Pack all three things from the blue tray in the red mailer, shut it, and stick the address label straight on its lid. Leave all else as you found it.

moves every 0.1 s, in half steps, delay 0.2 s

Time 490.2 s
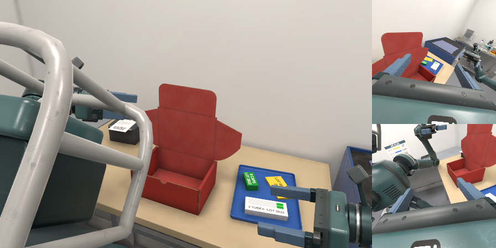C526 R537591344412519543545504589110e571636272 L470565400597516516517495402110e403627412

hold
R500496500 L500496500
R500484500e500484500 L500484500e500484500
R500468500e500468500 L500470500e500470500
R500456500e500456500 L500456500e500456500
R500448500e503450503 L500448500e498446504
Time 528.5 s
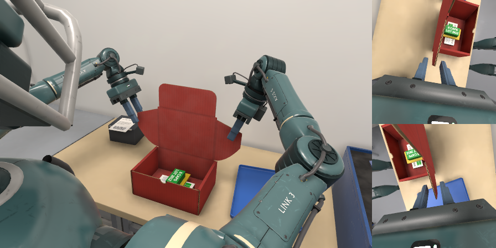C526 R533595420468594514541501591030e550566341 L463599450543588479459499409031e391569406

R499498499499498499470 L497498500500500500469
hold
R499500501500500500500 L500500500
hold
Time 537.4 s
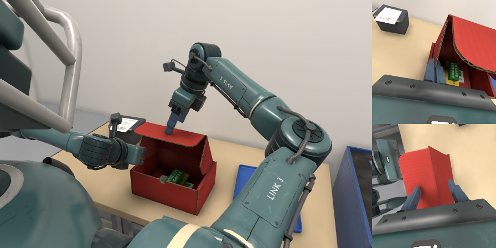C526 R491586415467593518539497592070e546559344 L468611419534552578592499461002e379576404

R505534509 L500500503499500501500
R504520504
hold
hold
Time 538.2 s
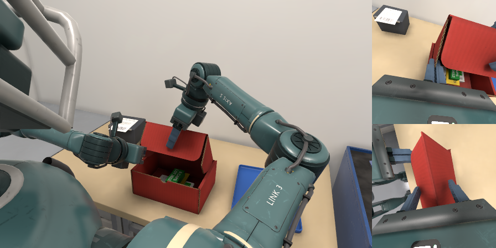C526 R492597417466593517538497592070e546565345 L468611420533553578592500461002e379576405

hold
hold
hold
hold
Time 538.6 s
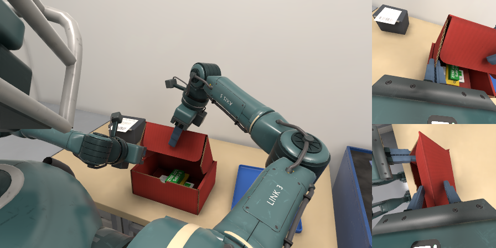C526 R493597418467593518539496592049e546565344 L468611420534553578592499460002e379576405

hold
L500502500500500500510
hold
hold
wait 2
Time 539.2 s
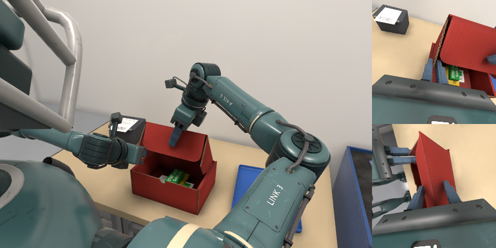C526 R492597418467593518539496592049e546565344 L468611420534552578592499460012e379576404

hold
R500500500499500501503 L495490488
L487482477497498500513
R500502500 L471472472490498495500
R500502500501500499497 L458468479483496491500
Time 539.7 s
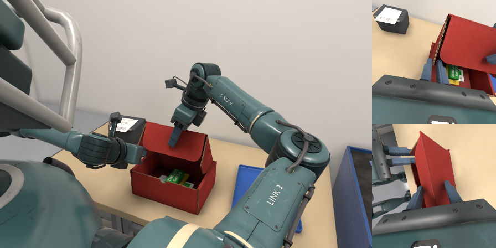C526 R492597417467593518539497592052e546565344 L467610418534553578592499460012e379576404

R497506497506500497500 L449472501475494488500
R496510493512500495500 L445482523471492486500
R495518486519500491500 L445488535467492485500
R494524481526500490500e532504473 L445490538467492485500
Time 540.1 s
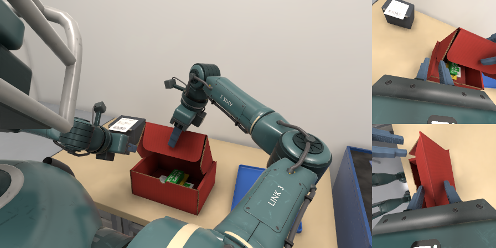C526 R492597417468592520539494592050e547565344 L458604416535561571593488465025e370573402

R492528480530498488500e535502467 L447492543470492482500
R492530480529498487500e528508474 L452496548471492478500
R494532481529500487500e525508474 L457506556476492474500
R494532484529500487500e521512478 L462514565480492470500e451510459
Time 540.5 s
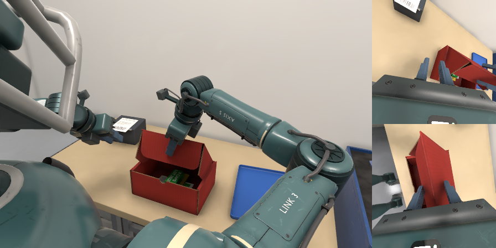C526 R491601413475589538537473589050e553565339 L447602424539572558592470475025e352573394

R495534486529500487500e518516481 L469522572486492467500e462512465
R496532487527500488504 L472522578490490466500
R495530486514500495500 L473528577491490464500
R494526484497500500508 L474526578491490464500
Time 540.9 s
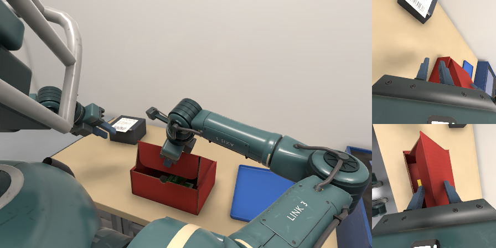C526 R489607410483581556534451580050e557568334 L440606438552569550584448486025e341574386

R495516486480500508500 L476526577493492466500
R495510486470500512516 L475526575493492466500
R495504488467500514500 L475524575493490466500
R495504488467500514500 L476522571494490467500
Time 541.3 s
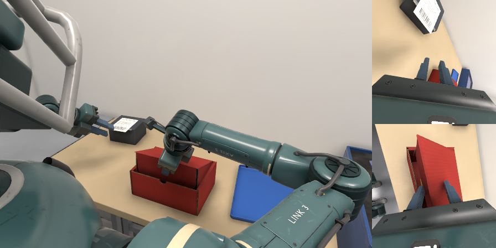C526 R488611407482583553535455582052e558570333 L435611454565558549569428495025e338578383

R493506487465500516500 L481518556495492474500
R491510481464500514509 L486512535496496484500
R491516478468500513500 L494504517499498493500
R492520480473500512510
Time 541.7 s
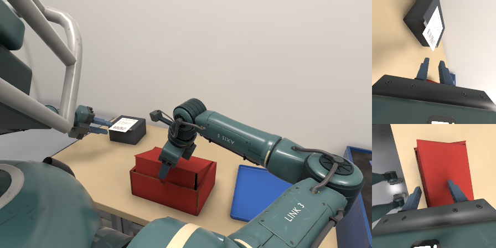C526 R487612405473591532538480590071e557570335 L431616467573546550552415503025e340582384

R494526484478500509500
R497528491486500505500
R497526494
R499522496
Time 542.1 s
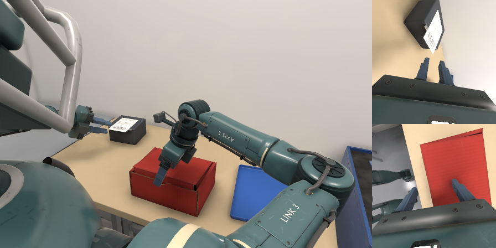C526 R485616401466593516539498592085e555573337 L431616468573545551551414503025e340583384

hold
R500506500
hold
hold
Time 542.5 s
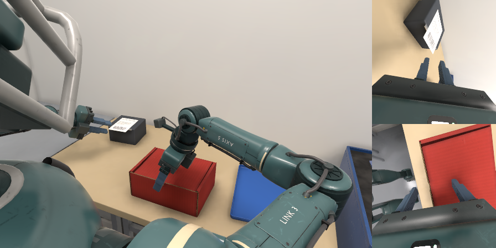C526 R485619401466593515539499592085e555575337 L431616468573545551551414503025e340583384

hold
R500492500 L501504501499500496500
R504476502499500501460 L504508504498500489500
R521454516500500500460 L505514509495500477500
R543442528500500500460 L507518513494502467500
R559444540500500500460 L505522514494502464500
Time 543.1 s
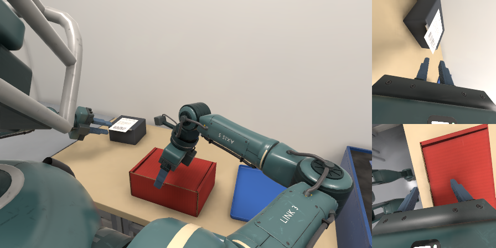C526 R486616401465593515539500592075e555574337 L431617469576542550546411505025e340584384

R570448546500500500460 L506524516493500463500
R572454548500500500460 L505522517493500463500
R566456545500500500460 L505520517494500464500
R550468533500500500465 L506514527497500473500
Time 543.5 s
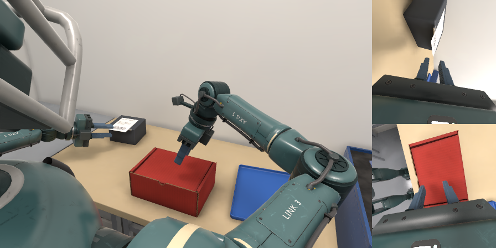C526 R499604409465593515539500592039e555569337 L433621472585523548521403510025e344597383

R533480521 L511510539498500483500
R515492510 L513502540497500491500
L513500534
L506500521
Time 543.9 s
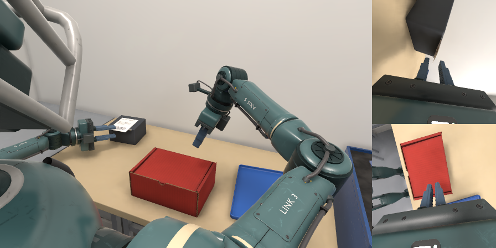C526 R508598415465593514539500592003e553566339 L435624478588510547504401513025e353608384

hold
hold
L499500499500500500475
hold
L500500500
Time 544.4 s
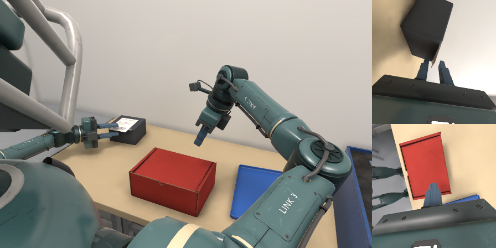C526 R508598416465593515539500592000e553566339 L436624482588510547504401513025e358609387

hold
hold
R500500500
L500506500499500501500
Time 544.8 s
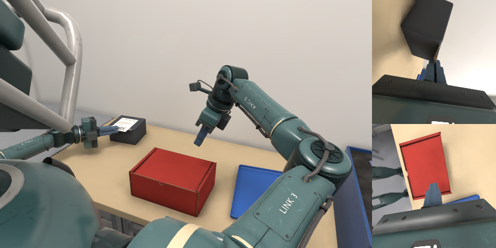C526 R508598415465593515539500592000e553566339 L436623482588509547503401513001e358609387

hold
hold
L499490496
L502472490
L514448474
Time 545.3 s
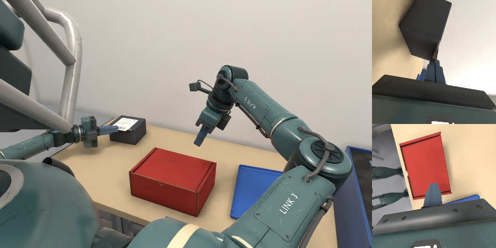C526 R508598415465593515539500592000e553566339 L436623482588509547504401512000e358609387

L527436456
L543432441500502500500
L554434431500504500500
L559442423
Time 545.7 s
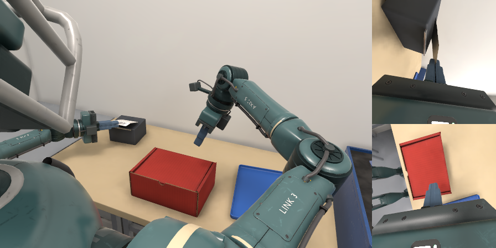C526 R508598415465593515539500592000e553566339 L439614477588510547504401513000e352604386

L563454417500504500500
L566472412
L567486408501506499500
L569494406
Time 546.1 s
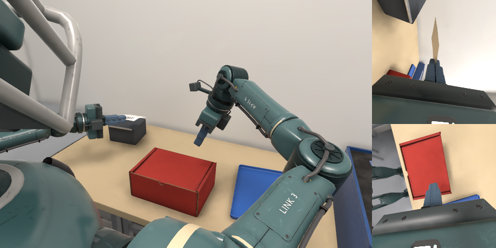C526 R508598415465593515539500592000e553566339 L450603461589510545505401513000e345594385

L569500406500506500500
L566500406
L566506406499504501500
L566506406499504501500
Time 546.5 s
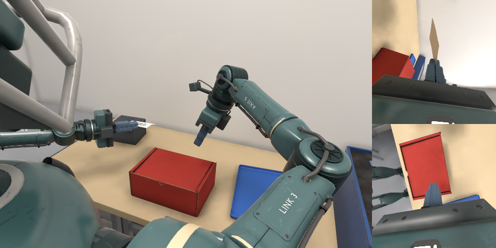C526 R508598415465593515539500592000e553566339 L464600441590509542504401512000e345583388

L566508406
L566506409500504500500
L561506413500504500500
L548504434500504500500
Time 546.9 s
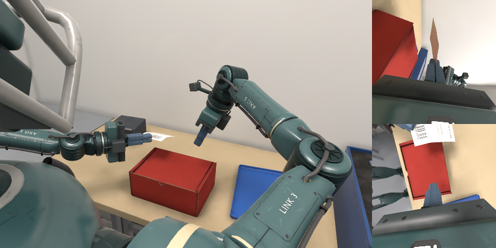C526 R508598415465593515539500592000e553566339 L477601421591510540505401513000e353577395

L530502456
L515500478
hold
hold
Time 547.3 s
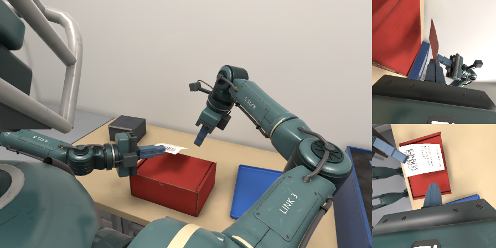C526 R508598415465593515539500592000e553566339 L486602407592510538505401513000e363578400

hold
hold
L501512499
R499502501 L503526497
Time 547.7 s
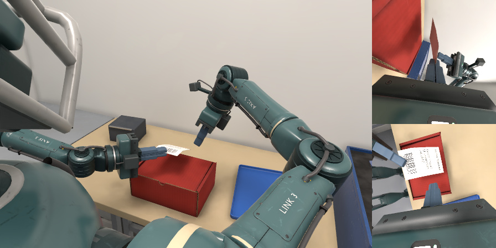C526 R508598415465593515539500592000e553566339 L487602406592510538505401513000e364578400

R490510507 L503544494500502500500e508524500
R478520512 L505552493e508528500
R459538524 L505548493e510530499
R444552533 L503534494e506526497
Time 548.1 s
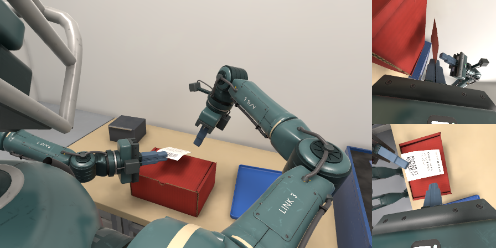C526 R507599416465593515539500592000e552566340 L487606405592509537505401512000e365582400

R438564536 L500518497e500516497
R444564530
R465556519
R487542507
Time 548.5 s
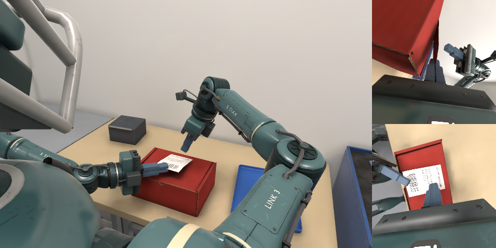C526 R497609422465593514539500592000e545570346 L488614404592509537505401513000e366587400

R500528500
R501520499
hold
hold
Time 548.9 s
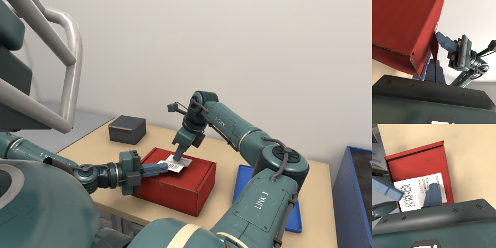C526 R492618424465592515539500592000e542574348 L488614404592510537505401513000e366587400

hold
hold
hold
L501500499500502500511
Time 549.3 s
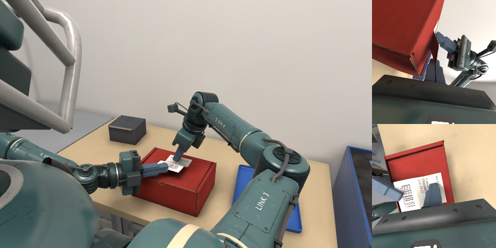C526 R492618424465592515539500592000e542575348 L488614404592510537505401513000e366587400

hold
L500500500
hold
L494500500
L482500495
